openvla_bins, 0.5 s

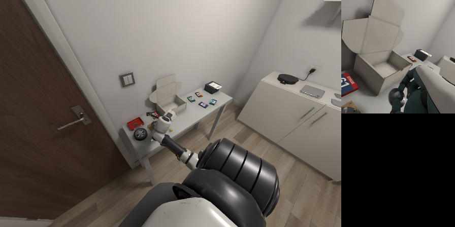R -26 34 827, -11 35 93, 48 -80 36, 7, tips 18 31 106, 18 61 108, 6 45 62, -10 43 56, -22 41 51. Base. Head -48 45. Camera 708, 1 -71 -71

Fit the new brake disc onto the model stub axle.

100 125 121 104 108 109 0 128 128 128 128 128 128 128 128 128 128 128 128 128 128 128 128 128 128 128 128
